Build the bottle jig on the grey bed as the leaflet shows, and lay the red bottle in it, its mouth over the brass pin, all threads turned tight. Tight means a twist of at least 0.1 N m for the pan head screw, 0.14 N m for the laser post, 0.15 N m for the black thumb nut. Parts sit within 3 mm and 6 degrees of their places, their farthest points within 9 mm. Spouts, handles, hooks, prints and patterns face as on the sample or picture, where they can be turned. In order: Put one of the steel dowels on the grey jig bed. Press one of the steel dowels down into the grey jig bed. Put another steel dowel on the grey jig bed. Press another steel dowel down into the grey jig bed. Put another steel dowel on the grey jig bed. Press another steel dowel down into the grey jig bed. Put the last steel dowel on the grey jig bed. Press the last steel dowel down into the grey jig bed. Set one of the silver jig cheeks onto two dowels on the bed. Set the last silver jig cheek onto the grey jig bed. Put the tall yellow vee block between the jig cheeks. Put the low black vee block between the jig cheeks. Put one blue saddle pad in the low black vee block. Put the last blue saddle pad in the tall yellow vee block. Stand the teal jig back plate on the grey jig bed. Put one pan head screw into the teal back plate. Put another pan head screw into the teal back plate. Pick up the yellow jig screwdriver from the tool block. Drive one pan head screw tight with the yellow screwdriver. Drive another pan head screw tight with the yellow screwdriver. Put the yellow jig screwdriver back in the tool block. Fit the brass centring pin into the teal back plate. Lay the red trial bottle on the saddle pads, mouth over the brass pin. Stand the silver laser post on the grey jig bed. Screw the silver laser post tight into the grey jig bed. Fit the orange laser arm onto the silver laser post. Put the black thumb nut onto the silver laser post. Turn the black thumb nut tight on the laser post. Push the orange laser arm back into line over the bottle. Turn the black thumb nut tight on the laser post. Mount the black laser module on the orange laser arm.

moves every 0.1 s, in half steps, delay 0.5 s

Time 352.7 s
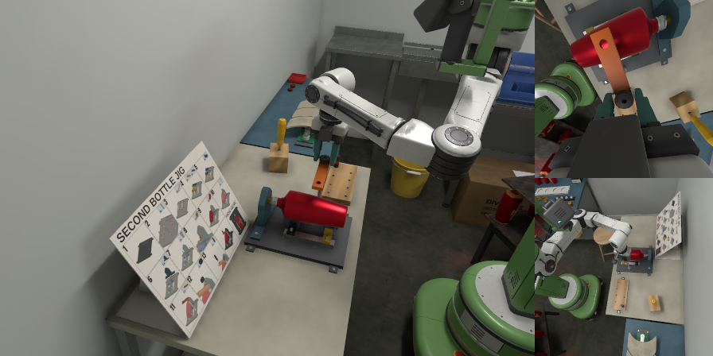C535 R550646483500600500406500535039e603598419

hold
hold
hold
hold
hold
hold
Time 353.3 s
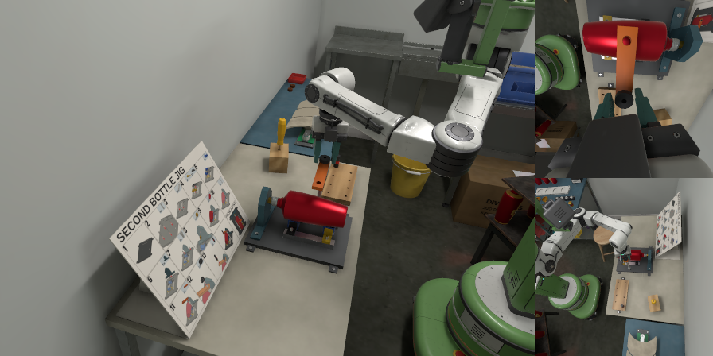C535 R550646483500600500400500506039e602596419

R500500500500508500500
R500500500500546500500
R500500500500586500500e498480496
R500500500500606500500
R500500500500610500500e496478498
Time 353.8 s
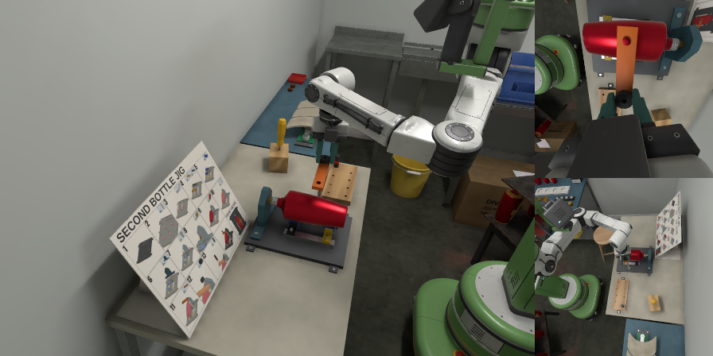C535 R550646483500600500400500506030e602596419

R500500500500610500500
R500500500500612500500e498478496
R500500500500612500500
R500500500500612500500
R500500500500610502500
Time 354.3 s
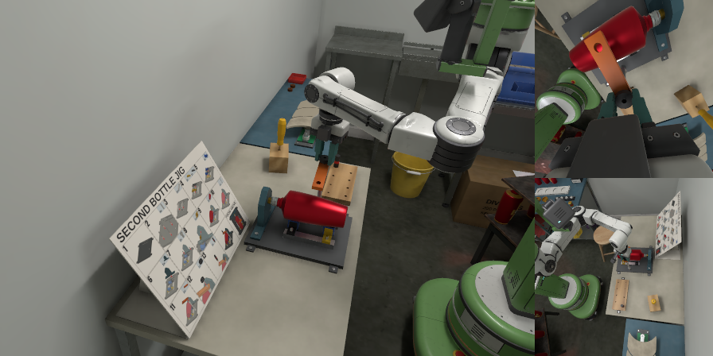C535 R550646483500600500422500562030e602593418

R500500500500610502500
R500500500500612500500
R500500500500612500500e498502502
R500500500500610502500
R500500500500610502500e500504502
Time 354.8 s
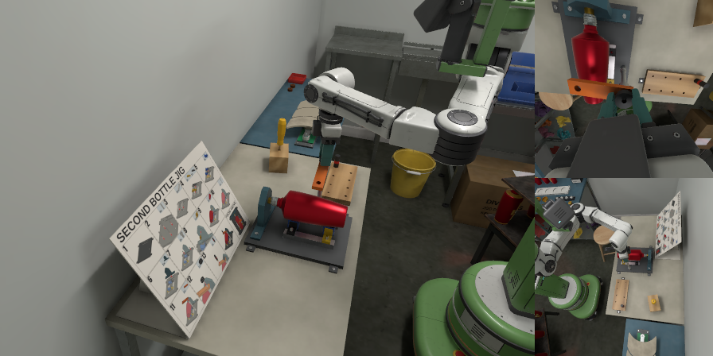C535 R550646483500600500511500599030e601589418

R500500500500612500500
R500500502500612502500
R500500500500612502500e502506500
R500500500500612502500
R500500500500610502500
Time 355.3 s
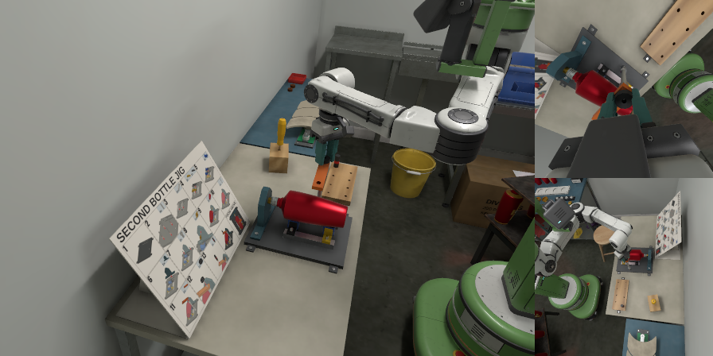C535 R550646483500600501590500544030e601588418

R500500500500610502500e500502502
R500500502500612500500
R500500502500612500500
R500500500500612500500e502500498
R500500500502610500500
